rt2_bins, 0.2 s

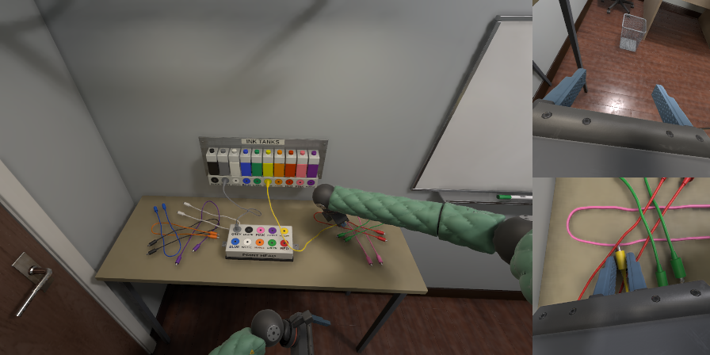R 822 -272 869, 19 -47 -86, -93 -38 0, 17. L 403 -168 812, 0 -86 -50, -100 0 0, 100. Base. Camera 146 1 1672, 76 3 -65, 4 -100 0

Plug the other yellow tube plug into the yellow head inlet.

0 128 128 128 128 128 130 255 128 128 128 128 128 128 22 128 128 128
